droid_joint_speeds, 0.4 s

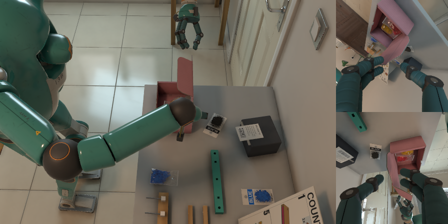R joints 82 61 -62 78 114 -66 -141, 587 -163 213, 12 58 -81, -98 18 -1, 32, tips 0 -25 145, 12 24 147, -12 24 146. L joints 66 47 -29 66 108 -81 -119, 594 155 212, 5 -79 -61, 77 41 -48, 32, tips 0 25 146, 12 -24 147, -12 -24 147. Torso joints 466. Base. Camera 543 -802 1073, -2 60 -80, 100 3 0

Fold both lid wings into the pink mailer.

[-0.05, -0.10, 0.01, -0.17, 0.07, 0.04, -0.11, 0.75, 0.000, 0.000, 0.000, 0.000, 0.000, 0.000, 0.000, 0.000, 0.000, 0.09, 0.04, -0.16, 0.24, -0.43, 0.06, -0.66, 0.74, 0.000, 0.000, 0.000, 0.000, 0.000, 0.000, 0.000, 0.000, 0.000, 0.002, 0.000, 0.000, 0.000]
